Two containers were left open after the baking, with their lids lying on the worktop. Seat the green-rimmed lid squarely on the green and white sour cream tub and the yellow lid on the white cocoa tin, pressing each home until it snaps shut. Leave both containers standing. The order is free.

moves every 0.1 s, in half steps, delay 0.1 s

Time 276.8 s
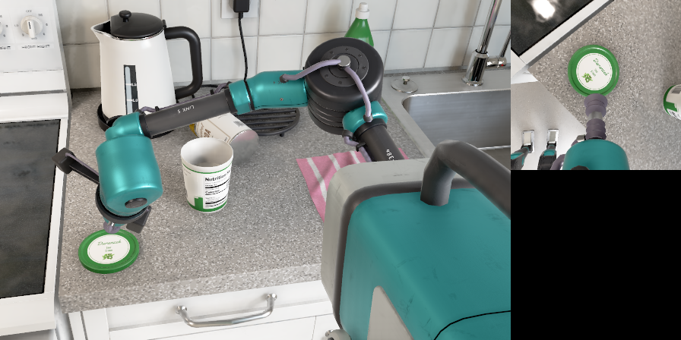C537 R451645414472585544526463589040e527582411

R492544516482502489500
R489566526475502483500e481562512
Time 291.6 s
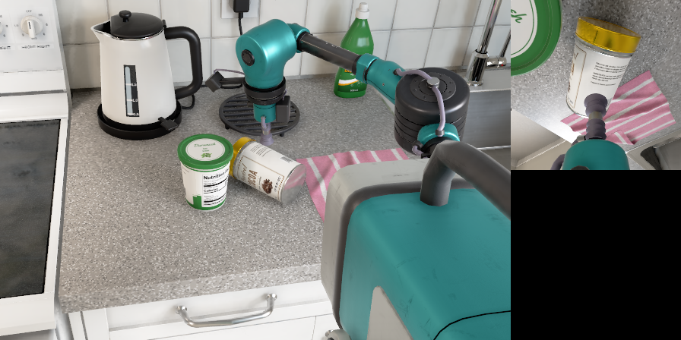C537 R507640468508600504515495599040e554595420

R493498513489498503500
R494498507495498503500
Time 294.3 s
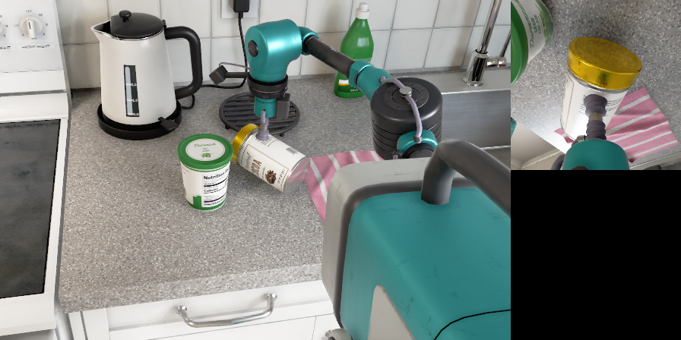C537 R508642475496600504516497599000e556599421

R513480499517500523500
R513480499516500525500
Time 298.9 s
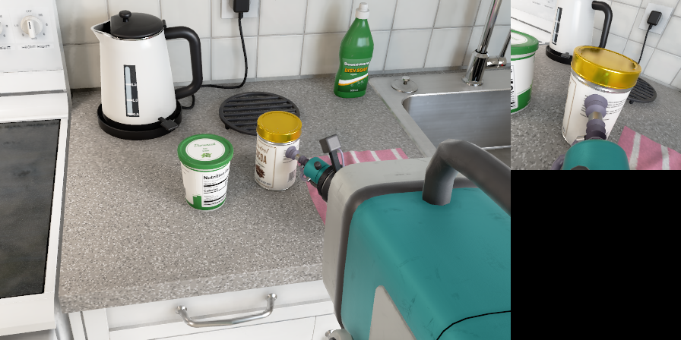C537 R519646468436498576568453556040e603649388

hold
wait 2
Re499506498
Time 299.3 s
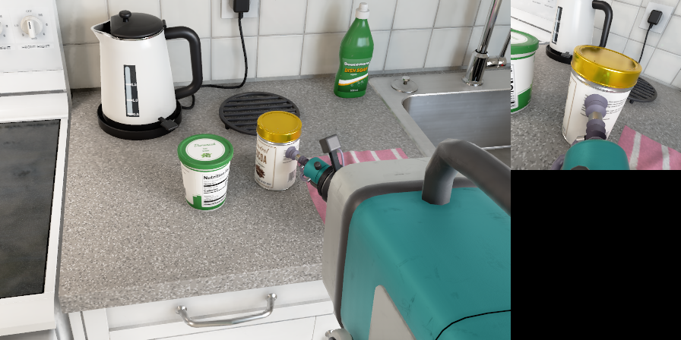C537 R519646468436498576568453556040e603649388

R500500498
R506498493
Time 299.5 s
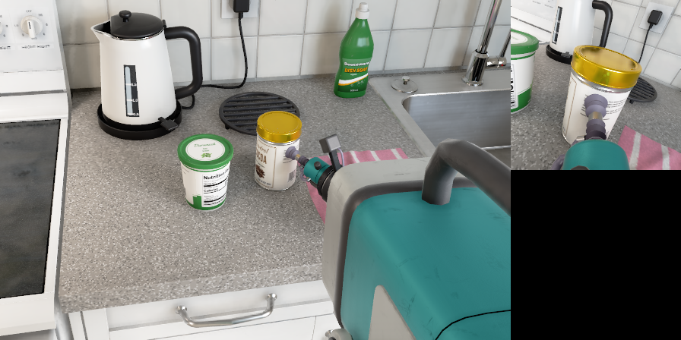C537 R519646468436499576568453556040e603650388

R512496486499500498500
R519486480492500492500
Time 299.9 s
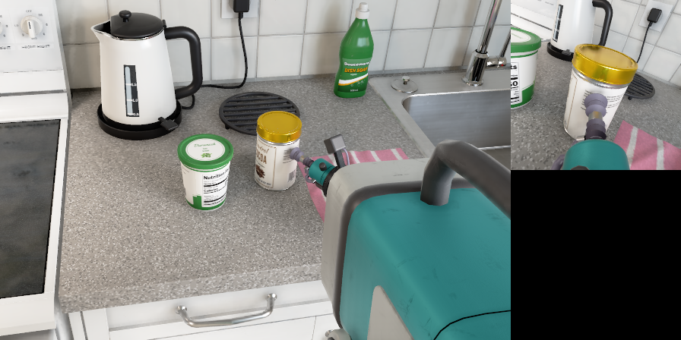C537 R523644465436505576566453558040e609645386

R518456476472500479500
R513454483473500477500
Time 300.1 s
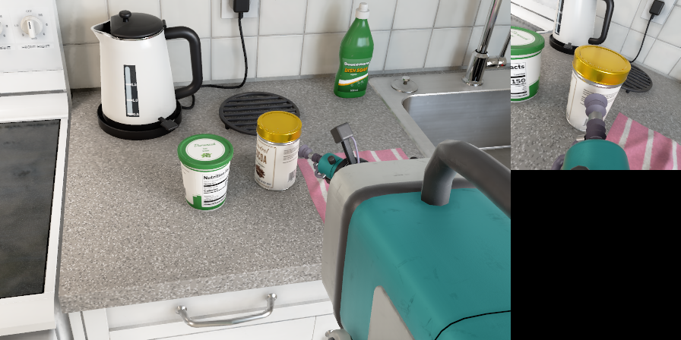C537 R525639461437517575562454563040e612638387

R510454486473500477500
R509456490473500477500
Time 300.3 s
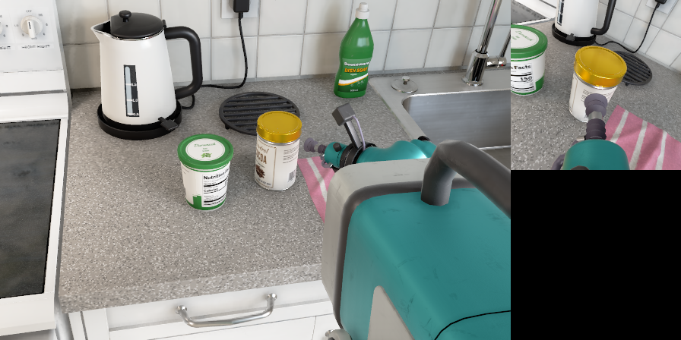C537 R527634460439530573558455568040e613632389

R506460493476500480500
R503468495481500485500
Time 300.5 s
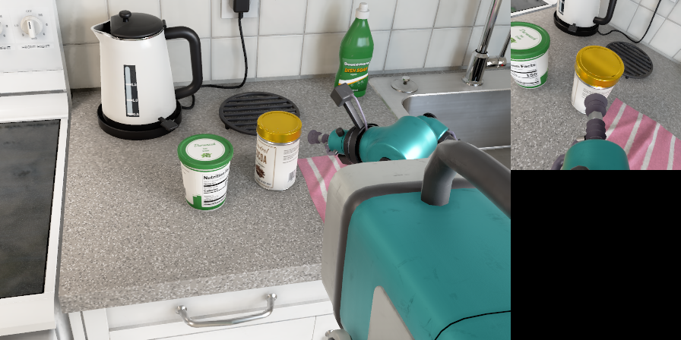C537 R528629458442543569554457572040e611628392

R503478497488500491500
R500488498493500494500
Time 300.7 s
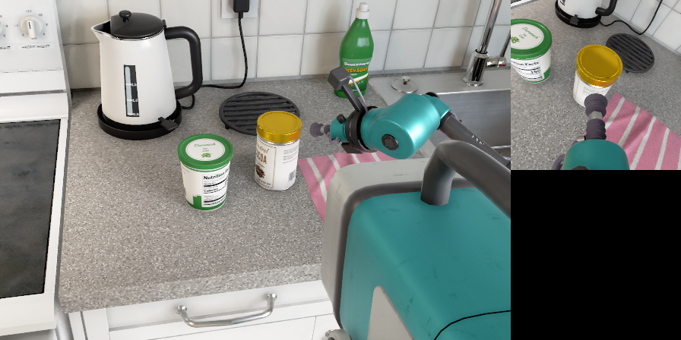C537 R528626458444550566552459575040e610627394

hold
R500500500500500500500
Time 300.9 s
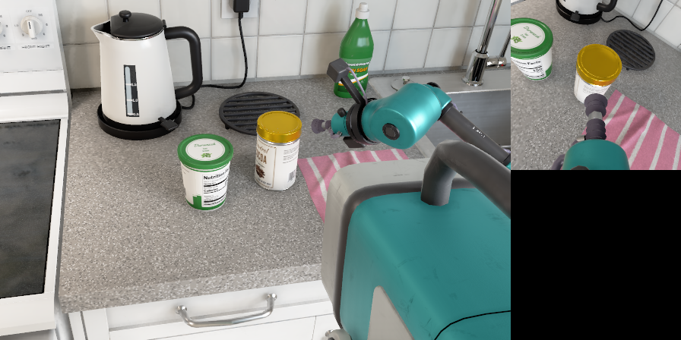C537 R528625458445552565551460576040e610626395

hold
hold
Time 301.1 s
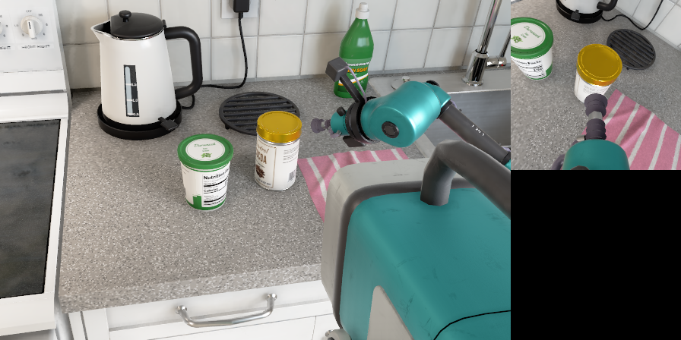C537 R528625458445552565551460576040e610626395

hold
hold
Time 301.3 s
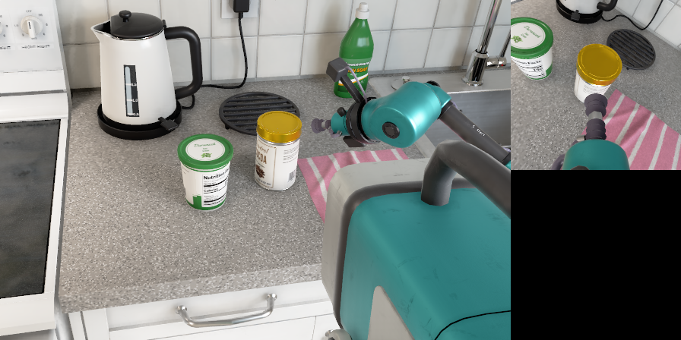C537 R528625458445552565551460576040e610626395

hold
hold
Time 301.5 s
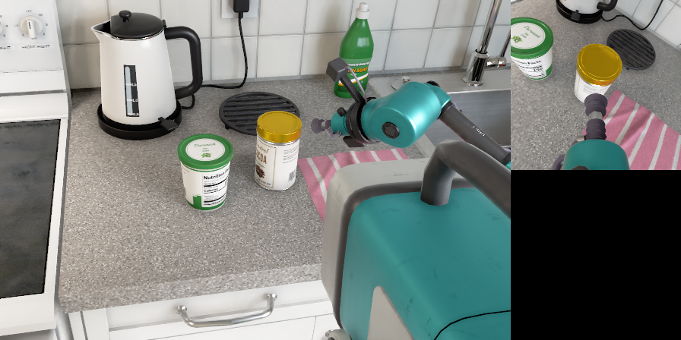C537 R528625458445552565551460576040e610626395

hold
hold
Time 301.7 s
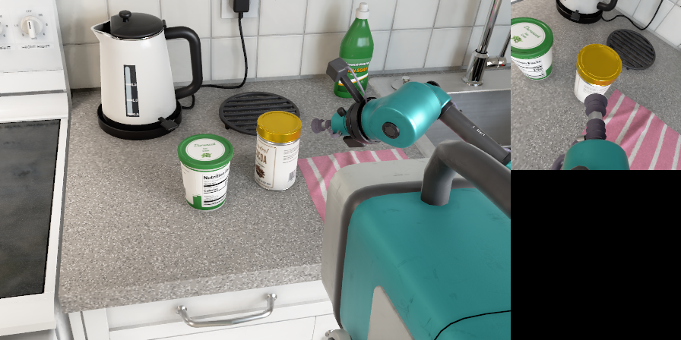C537 R528625458445552565551460576040e610626395

done
